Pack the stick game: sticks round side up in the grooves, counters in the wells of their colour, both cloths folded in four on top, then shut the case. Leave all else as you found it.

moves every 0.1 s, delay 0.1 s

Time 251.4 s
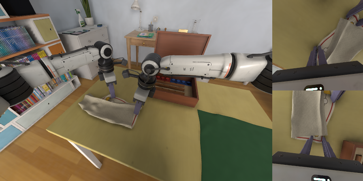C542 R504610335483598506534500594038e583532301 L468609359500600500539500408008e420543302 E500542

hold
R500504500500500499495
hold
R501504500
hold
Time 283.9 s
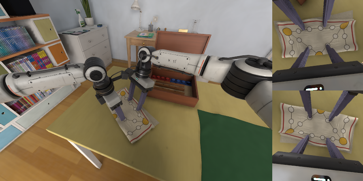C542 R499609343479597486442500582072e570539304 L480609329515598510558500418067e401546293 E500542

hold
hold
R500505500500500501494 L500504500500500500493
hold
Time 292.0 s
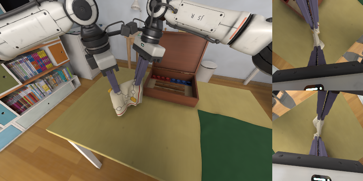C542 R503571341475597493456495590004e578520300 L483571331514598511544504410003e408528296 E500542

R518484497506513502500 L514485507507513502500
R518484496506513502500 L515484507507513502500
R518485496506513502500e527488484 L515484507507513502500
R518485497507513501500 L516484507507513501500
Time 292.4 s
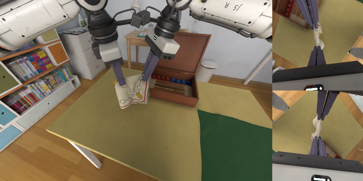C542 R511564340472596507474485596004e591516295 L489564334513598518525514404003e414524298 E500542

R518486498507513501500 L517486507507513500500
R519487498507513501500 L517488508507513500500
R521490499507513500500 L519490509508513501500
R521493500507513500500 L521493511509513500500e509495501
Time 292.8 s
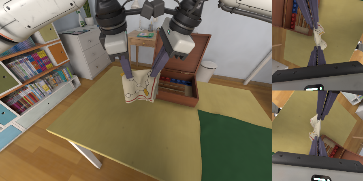C542 R519558339473593523494475597004e601512287 L496558337516596525506524403003e419521299 E500542

R522496501508513499500 L523496511509513499500
R523497502508513499500 L524497511509513499500
R523497502508512498500 L524497511509512499500
R522497502508512498500 L524497512508512498500
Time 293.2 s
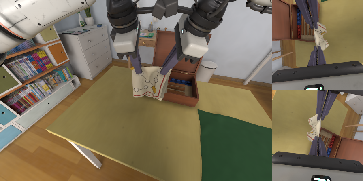C542 R529555339480590539513463592004e609510281 L506555342522592534487537408003e424519300 E500542

R520497501508511498500 L522497511507511498500
R517498501506510498500 L518498509507510498500
R512499501504507498500 L513498506505507498500
R507499501503504499500 L508499503503504498500
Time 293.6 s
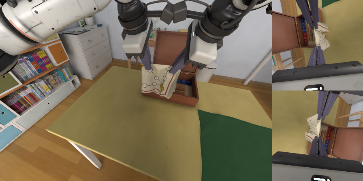C542 R537554340490585551526452584004e613509277 L516554347530587539473547416003e427521301 E500542

hold
R501500500500501500500 L501500501
R500500500
hold
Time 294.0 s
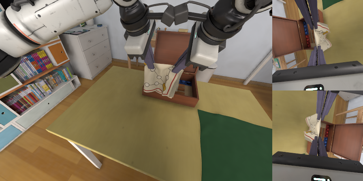C542 R539554340492584554529450582004e614509276 L518554347533585541471550419003e428522301 E500542

hold
hold
hold
hold
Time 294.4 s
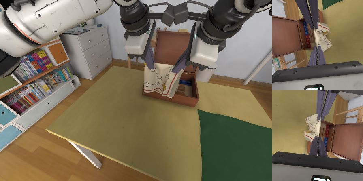C542 R539554340492584554529450582004e613509276 L518554348533585541471550418003e428522301 E500542

hold
R501500503501500500500 L501500503501500500500
R503500506502500499500e501498498 L502500506502501500500
R507500512503500499500 L505500512503501499500
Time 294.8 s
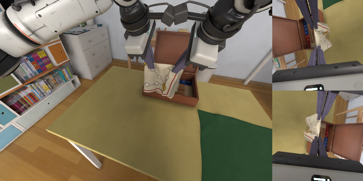C542 R540554340492584554529450581004e614509276 L518554348533585541471550419003e428522301 E500542

R509499518504500499500 L508499519504500499500
R511499523505500498500 L510499524505500499500
R513499526506500498500 L511499526505500498500
R512498527506500498500 L511498527506500497500
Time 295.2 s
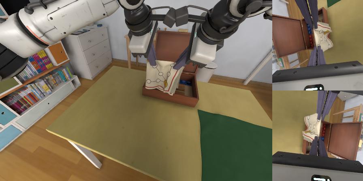C542 R543554348494581559528445579004e614510276 L521554355534583545471555422003e431523302 E500542

R513498527506500498500 L512498527507500498500e510500501
R513499527506500498500 L511498527507500498500
R513499527506501498500 L511498528506500498500
R512499526506501498500 L511500527506499498500
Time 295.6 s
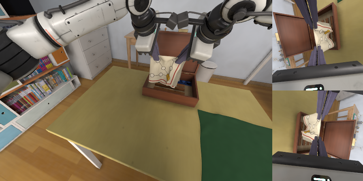C542 R548553359496576565526438574004e615513277 L527553367537577552473562427003e436524303 E500542

R512500525506500498500 L510501527506499498500
R512502524506500498500e500503501 L509502525506500498500
R511504523506500498500 L508504524506500498500
R510505522506500498500 L507506523506499498500
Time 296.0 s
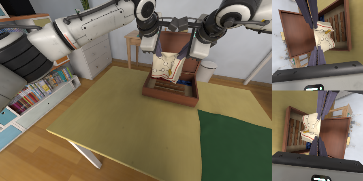C542 R553554371498570571524431568004e615515278 L532554378539572557475568432003e443526303 E500542

R510507521505501498500 L508506522506499498500
R510507521505501498500 L507507522506500498500
R509507521505500498500 L507507522505500498500
R509507520505500498500 L506507521505500498500
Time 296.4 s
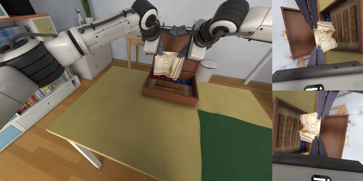C542 R557556380500565576522426563004e614517280 L536556388541566563477574437003e448529304 E500542

R509508518505501498500 L506507519505499498500
R508509516505501499500 L504509517505499499500
R507510513504500499500 L503510515504500499500
R506510511503500499500 L503510513503500499500
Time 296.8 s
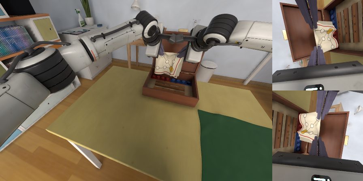C542 R561560388502559581521421558004e614521281 L539560396543560567479579442003e453533303 E500542

R506511510503501499500 L502511512503499499500
R505510508503501499500 L501510510503499499500
R504509507502500499500 L500509509503499499500
R504506505502500499500 L499506507
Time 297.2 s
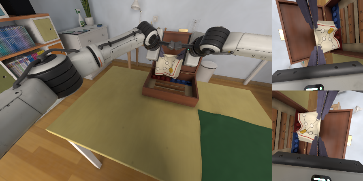C542 R562564392502556583520418554004e613524283 L541564400544557569480582446003e456537303 E500542

R503504503 L499504505
L498501503501499500500
R502500500
hold
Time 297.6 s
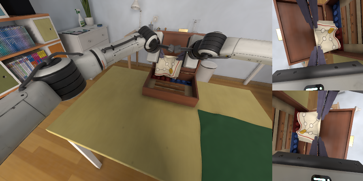C542 R563566394502554584519417553004e613525283 L541566402544555571481583447003e458538303 E500542

hold
hold
hold
hold
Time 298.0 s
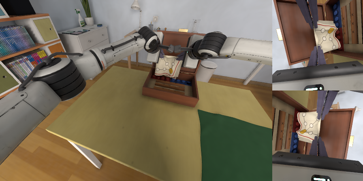C542 R563566394502554584519417553004e613525283 L541566402544555571481583448003e457538303 E500542

hold
hold
hold
hold
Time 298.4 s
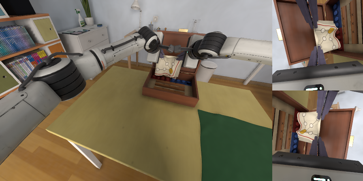C542 R563566394502554584519417553004e613525283 L541566402544555571481583448003e457538303 E500542

hold
R502501499 L497501500
R501503498 L497503500
R501506497499501500500 L496506499499500501500
R500508496498501500500e500498500 L496508497498500501500e497498500
R500509495498501500500e500499500 L496509496498499501500
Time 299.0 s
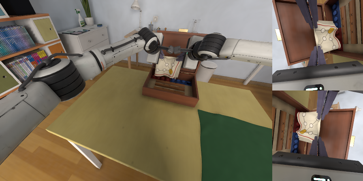C542 R563568394502554584519417553004e614526283 L541568402544556570480583447003e457539303 E500542

R499510494498501501500e500500500 L495510496498499501500
R499512493497501501500 L495512495497500501500
R499511493497501501500 L495512494497500501500
R499511492496500501500 L495511493497499501500
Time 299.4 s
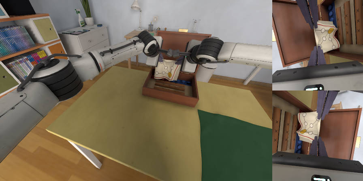C542 R562572391502557582520419556004e614526283 L540572399544559568479580444003e455539303 E500542

R498511491496500501500 L494511492496499502500
R498512490495501502500 L494512492495499502500
R498512489495501502500 L494511491495500502500
R498511489495500501500 L494511490495500502500
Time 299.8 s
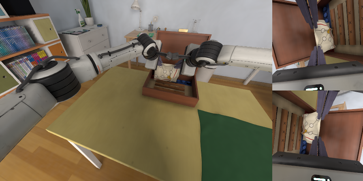C542 R561577388501562579521423560004e614527283 L539577396542563565478577440003e453540304 E500542

R498511489495501501500 L494511490495499502500
R498512489494501502500 L494512491495499502500
R497512489494501502500 L494512491494500503500
R497512489494500502500 L494512490494500503500
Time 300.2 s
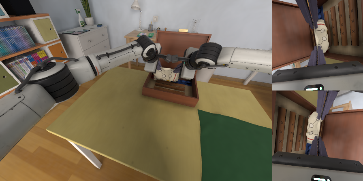C542 R559582383499568573524429566004e614528283 L537582391540569560476571434003e451542304 E500542

R497512488494500502500 L494511489494499502500
R497511487494501502500 L494511489494499502500
R497511487493501502500 L494511488494500503500
R497511488493500502500 L494511488494500503500
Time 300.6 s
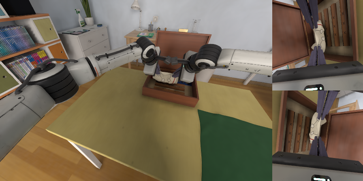C542 R557587379497573568525435571004e615528282 L536587387538575554474565429003e451542304 E500542

R496511488494500502500 L493511489493499502500
R496511488494501502500 L494511489493499502500
R496510488493501502500 L494510490494500503500
R497509489494500502500 L494510490494500503500
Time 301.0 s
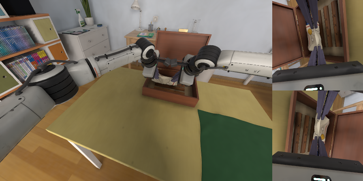C542 R556591374495579562527442577004e615529283 L534591382536581547472558423003e450543304 E500542

R497509489494500502500 L495509490494499502500
R498509490494500502500 L495508491495499502500
R498509491494500502500 L495508491495500502500
R498509490495501502500 L495509491495500502500
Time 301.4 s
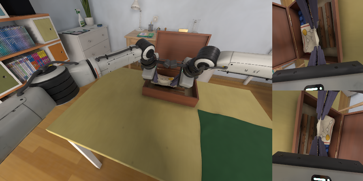C542 R554595370492583555529450581004e615530283 L532595377533585541471550419003e451544304 E500542

R497508490495501501500e499499501 L495509492495500502500
R497507491495500501500e498496501 L496507492495500502500
R498506493495500501500e499499501 L496506493496499502500
R499504494e500501500 L497504495497499502500
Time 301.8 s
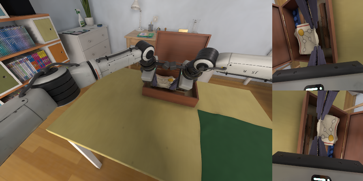C542 R553599366490587549530456585004e615530283 L531599374532588534469544416003e451545304 E500542

R499503496498500501500 L498502497
L498501499
hold
hold
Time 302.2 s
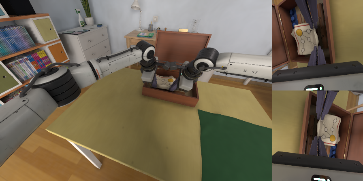C542 R552600365489588546531459586004e615530283 L530600372530590532469541414003e451545304 E500542

hold
R500501498 L499501500
R500502497 L498502499
R500502497 L498502497
R499503497 L498503496e496497501
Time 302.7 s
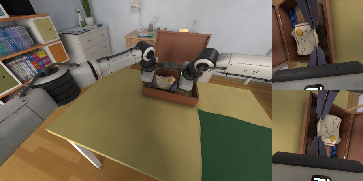C542 R552600364489588546531459586004e615530283 L530600372530590532469541414003e451545304 E500542

R498503497 L499503497
R498502498 L500501498
R499502499
hold
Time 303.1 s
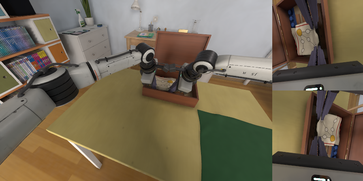C542 R551601363489588546531459586004e615530283 L530601371530590532469541414003e450545304 E500542

hold
R500500500499500500524 L500500500499500500525
hold
R500500500
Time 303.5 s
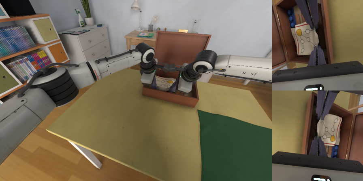C542 R551601363489588545531460586004e615530283 L530602371530590532469540414003e450545304 E500542

hold
hold
hold
hold
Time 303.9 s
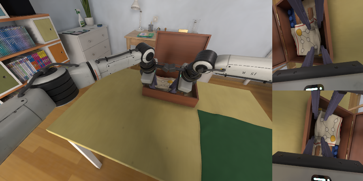C542 R551601363489588545531460586028e615530283 L530602371530590532469540414028e450545304 E500542

hold
R500498499 L500498499
R501496498 L499495498
R501492496 L497491497
R501489495 L495488496
R501485493 L494483494
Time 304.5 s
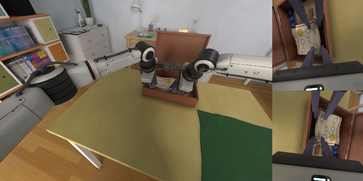C542 R552600362489588545531460586028e615530282 L529599370530590532469540414028e449544304 E500542

R502482491 L493479492
R503480489 L492476491
R503479489 L492476491500500500536
R504479488 L491477489497499500500
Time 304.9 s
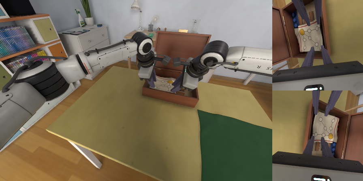C542 R553592358489588546531459586028e618527279 L526591367530590532469541414028e444540305 E500542

R506480488498499500536 L490479485494497501500
R510484487495497499500 L491485481491495502500
R515488487492496499500 L491491478487493502500
R519492487489495499500 L491495478485491502500
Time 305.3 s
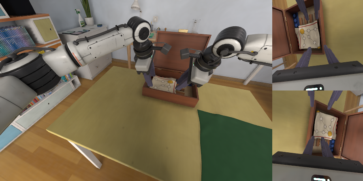C542 R555584353488590542529462588028e621524275 L522582360527593526473534410063e441535304 E500542

R521495487487494499500 L491495478485491502500
R521496487487493499500 L492495477485491502500e502492498
R521495487487493499500 L492496476486491502500
R522495487487493499500e499495499 L495498474489491502500
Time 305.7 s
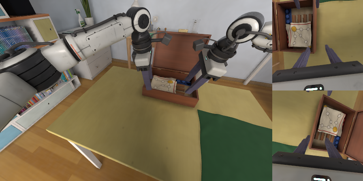C542 R564580347486596525520478596064e622524273 L518579350523597508485512402064e443532304 E500542

R522496487488493499500 L500500472493491501500
R522498486490493497500 L504504472497492500500
R522500486492492496500 L506505473499493500500
R523503487496491495500 L506505474499492500500
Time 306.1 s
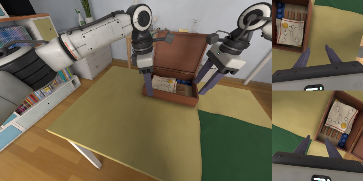C542 R574578341486599506509495599064e622522273 L518579338521598500498501400064e440533304 E500542

R522506487499490494500 L507505474499492500500
R521507487500489494500 L506505475500493500500
R519507489500490494500 L505505477500494500500
R516506491500492495500 L505504481499495500500
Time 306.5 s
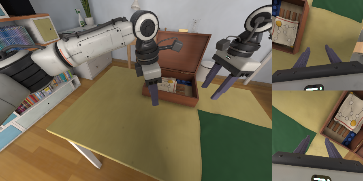C542 R583580335494600501493499600064e624523270 L521581327521598503510501400064e437535304 E500542

R512504493500494496500 L504503485499496500500
R508502495500496498500 L503502489500497500500
R505501497500497499500 L501501493
R503501499
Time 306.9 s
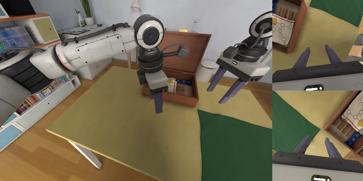C542 R589582332499600501484499599064e627525267 L522582320521598504517501401064e437535304 E500542

L500500500499500500500
hold
hold
B500500499
